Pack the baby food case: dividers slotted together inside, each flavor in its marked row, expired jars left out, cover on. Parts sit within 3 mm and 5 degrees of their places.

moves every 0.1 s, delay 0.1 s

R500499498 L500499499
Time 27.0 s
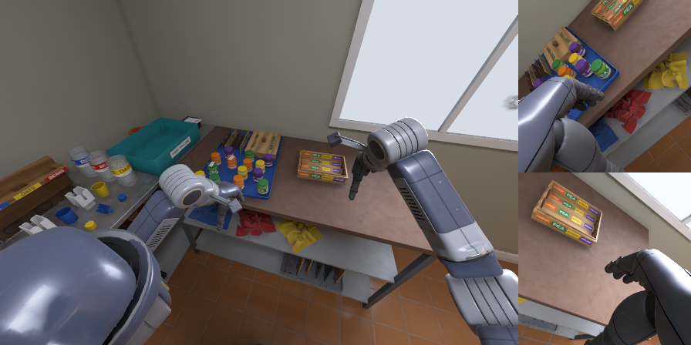C542 R565597347500600500545500589096t515488623i521606624m504606625r487607622l472604602e588590269 L473619337500600500454500411096t515512623i521394624m504394625r487393622l472396602e408618286 E527541

E510500
E535500
E568500
E598500
E616500
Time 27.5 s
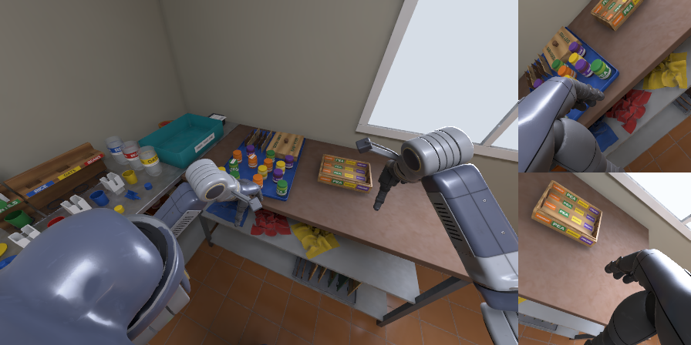C542 R585597332500600500560500580096t515488623i521606624m504606625r487607622l472604602e594590251 L493619339500600500439500420096t515512623i521394624m504394625r487393622l472396602e420618301 E537541

E615500
E597500
E563500
hold
R500500499
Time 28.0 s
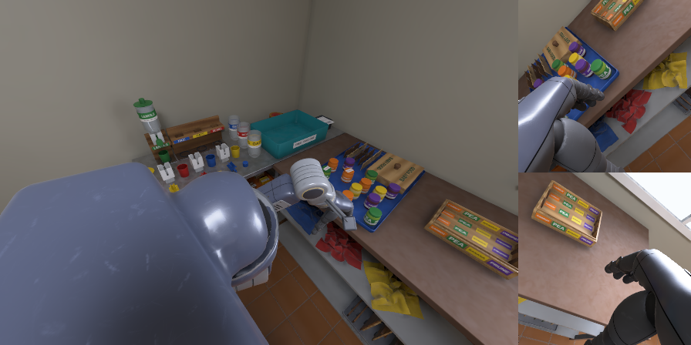C542 R625597273500600500592500539096t515488623i521606624m504606625r487607622l472604602e593590198 L549619325500600500408500461096t515512623i521394624m504394625r487393622l472396602e466618328 E567541

hold
hold
hold
hold
L499491503500499500500
L500481510500498500500
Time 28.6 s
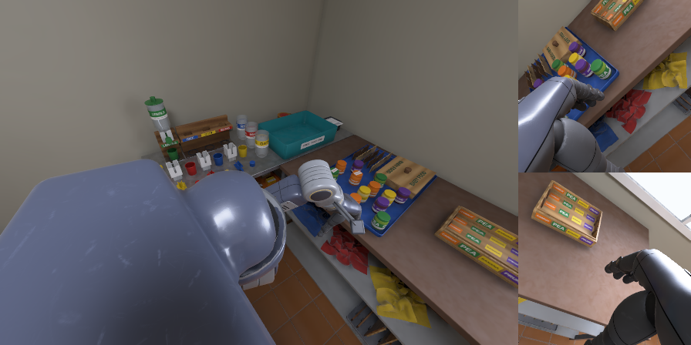C542 R626597270500600500593500537096t515488623i521606624m504606625r487607622l472604602e593590196 L551619324500600500407500463096t515512623i521394624m504394625r487393622l472396602e469618328 E568541

L501470517500497500500
L502461522500495500500e509462534
L502455525500495500500e500445539
L501453526500495500500e496441533
L501454525500495500500e496444524
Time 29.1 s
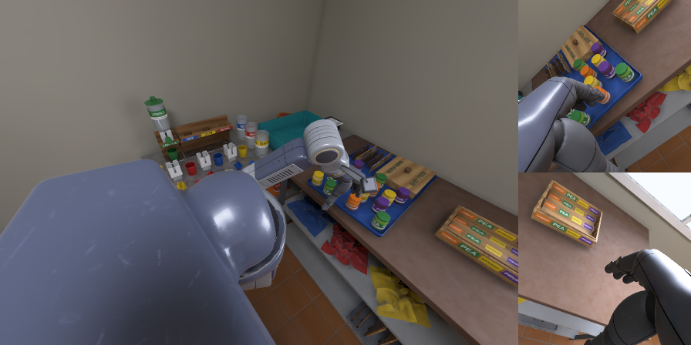C542 R626598270500600500593500537096t515488623i521606624m504606625r487607622l472604602e592590195 L552599336499600500410499456096t515512623i521394624m504394625r487393622l472396602e472600343 E568541

L501458522501495499500e498453516
L500468516501496499500e498464509
L500479510500498500500e496472505
L500489505500499500500e497483502
hold
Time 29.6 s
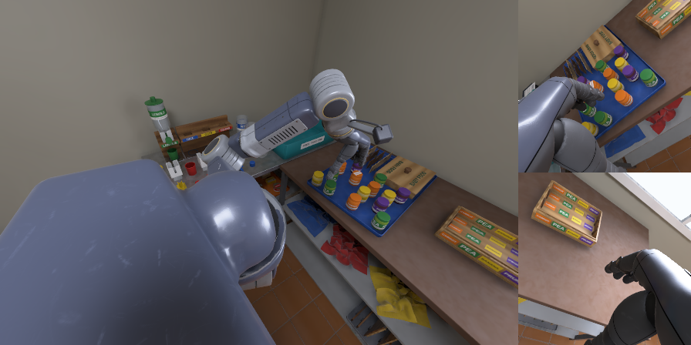C542 R626598270500600500593500537096t515488623i521606624m504606625r487607622l472604602e593590195 L553582346500600500413500450096t515512623i521394624m504394625r487393622l472396602e470577352 E568541

hold
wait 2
R499499498
L499499498
L498499497
hold
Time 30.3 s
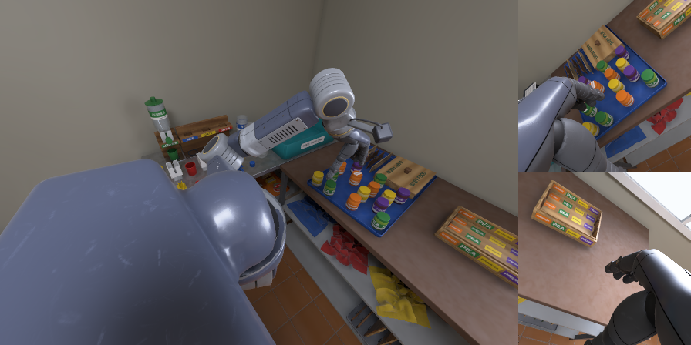C542 R626598270500600500593500537096t515488623i521606624m504606625r487607622l472604602e592591195 L553582346500600500413500450096t515512623i521394624m504394625r487393622l472396602e469576352 E568541

hold
hold
B501501502
B505504506
B512508513
B518513520
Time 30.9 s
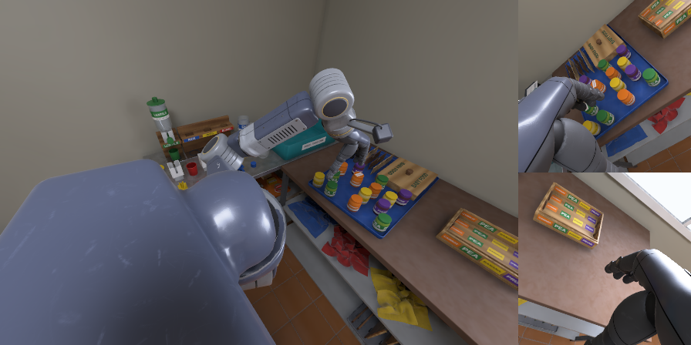C542 R627598270500600500593500537096t515488623i521606624m504606625r487607622l472604602e592591195 L553582346500600500413500450096t515512623i521394624m504394625r487393622l472396602e470576352 E568541

B524517527
B529521533
B533525539
B537529545
B542532550
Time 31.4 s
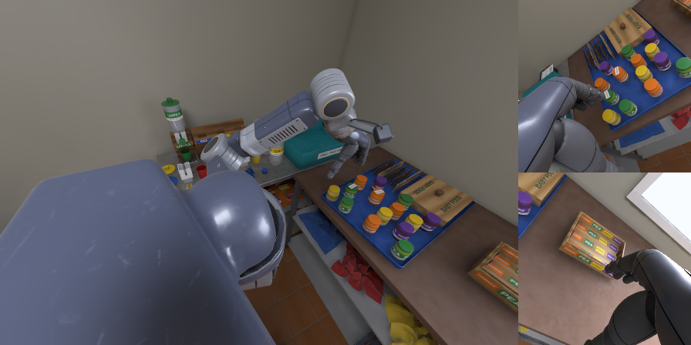C542 R626598270500600500593500537096t515488623i521606624m504606625r487607622l472604602e590591192 L553582346500600500413500450096t515512623i521394624m504394625r487393622l472396602e470576350 E568541

B545534554
B548537557
B551539560
B553541563
B554542565
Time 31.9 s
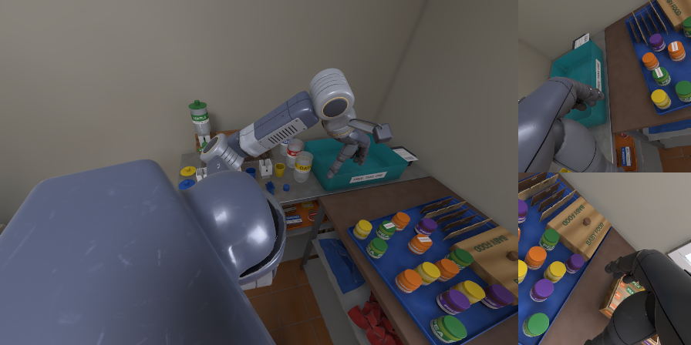C542 R626598270500600500593500537096t515488623i521606624m504606625r487607622l472604602e589591190 L553582346500600500413500450096t515512623i521394624m504394625r487393622l472396602e470576349 E568541

B554543565
B554543565
B554543565
B553542564
L499499499 B551540561
